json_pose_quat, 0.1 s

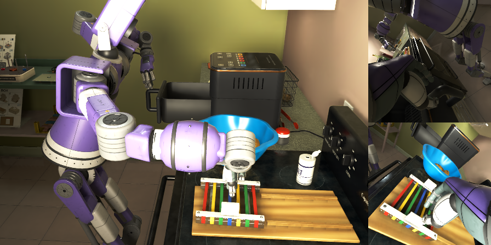R 479 -395 132, 4 5 -100, 6 100 6, 16, tips 15 32 124, 23 63 126, 7 62 125, -10 41 66. L 139 381 170, 26 0 -97, 1 100 0, 36, tips 15 -21 124, 23 -72 125, 7 -72 125, -10 -40 66. Base. Camera 397 -1197 693, -6 91 -41, 100 6 0
{"right": {"position": [0.479, -0.395, 0.132], "rotation": [0.021, 0.030, 0.999, 0.027], "gripper": 0.016, "thumb": [0.015, 0.032, 0.124], "index": [0.023, 0.063, 0.126], "middle": [0.007, 0.062, 0.125], "ring": [-0.010, 0.041, 0.066]}, "left": {"position": [0.139, 0.381, 0.170], "rotation": [0.130, 0.007, 0.992, -0.001], "gripper": 0.036, "thumb": [0.015, -0.021, 0.124], "index": [0.023, -0.072, 0.125], "middle": [0.007, -0.072, 0.125], "ring": [-0.010, -0.040, 0.066]}, "base": [0.000, 0.000, 0.000]}

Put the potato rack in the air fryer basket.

{"right": {"position": [0.479, -0.395, 0.133]}, "left": {"position": [0.155, 0.368, 0.185], "rotation": [0.125, 0.037, 0.991, -0.006], "gripper": 0.026, "thumb": [0.015, -0.026, 0.124], "index": [0.023, -0.067, 0.125], "middle": [0.007, -0.067, 0.125]}}
